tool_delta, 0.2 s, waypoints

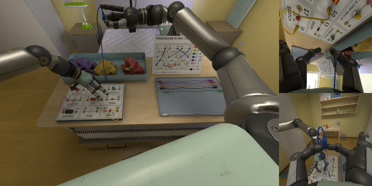R -145 189 503, -97 0 -25, -25 0 97, 5, tips 0 -13 129, 23 91 139, 0 9 130, -23 88 141. L -242 510 425, 44 86 25, -49 0 87, 23, tips 0 21 145, 23 -101 130, 0 -20 147, -23 -100 131. Base. Head -19 54. Camera 686, 0 81 58, 100 0 0

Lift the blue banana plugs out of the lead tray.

R500499500500500500495t500502499i500500500m500496498r500500500 L500500500500500500501t500501500i500498498m500500500r500498498 B500500500 E500500
